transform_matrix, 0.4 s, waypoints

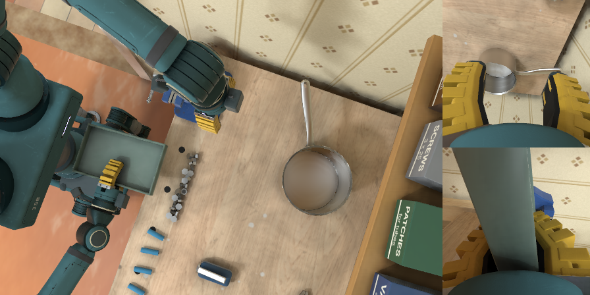R 335 40 929, -4 99 -13, -22 12 97, 3. L 560 230 1256, 17 0 -99, 0 100 0, 55. Camera 618 101 1985, -3 7 -100, 94 34 -1
right matrix: -0.975 -0.218 -0.039 0.335 -0.066 0.119 0.991 0.040 -0.212 0.969 -0.131 0.929; gripper: 0.003
left matrix: -0.985 0.000 0.172 0.560 0.001 1.000 0.003 0.230 -0.172 0.003 -0.985 1.256; gripper: 0.055

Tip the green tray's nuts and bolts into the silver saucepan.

right matrix: -0.985 -0.174 0.003 0.325 -0.010 0.074 0.997 0.039 -0.174 0.982 -0.075 0.894; gripper: 0.000
left gripper: 0.053
